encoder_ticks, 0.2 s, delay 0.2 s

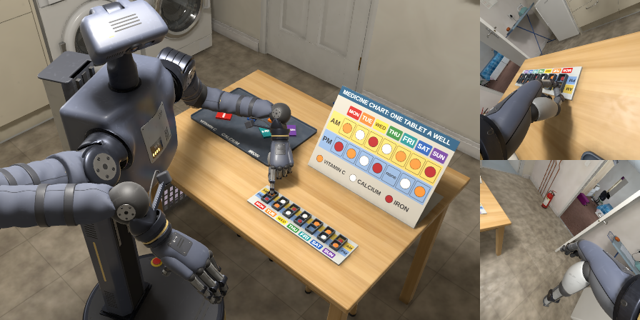R joints 35 122 -20 131 104 -53 31, 382 -380 390, 0 0 -100, 100 0 0, 96, tips 15 -12 123, 21 106 124, 4 106 125, -13 107 122, -28 104 102. L joints -14 42 8 109 77 -78 -66, 361 314 20, 1 -3 -100, -34 94 -3, 0, tips 32 -78 95, 29 -110 121, 5 -40 64, -10 -38 59, -22 -37 54. Torso joints 683. Base. Camera 661 -912 1236, -24 70 -67, 95 33 0
2441,3438,1821,3536,3227,1440,2403,96,15,-12,123,21,106,124,4,106,125,-13,107,122,-28,104,102,1887,2521,2135,3284,2928,1165,1300,0,32,-78,95,29,-110,121,5,-40,64,-10,-38,59,-22,-37,54,683,0,0,2048

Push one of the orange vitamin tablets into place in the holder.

2439,3437,1823,3534,3226,1439,2403,96,15,-12,123,21,106,124,4,106,125,-13,107,122,-28,104,102,1894,2520,2126,3283,2920,1165,1307,0,32,-78,94,28,-110,122,5,-40,64,-10,-38,59,-22,-37,55,683,0,0,2048
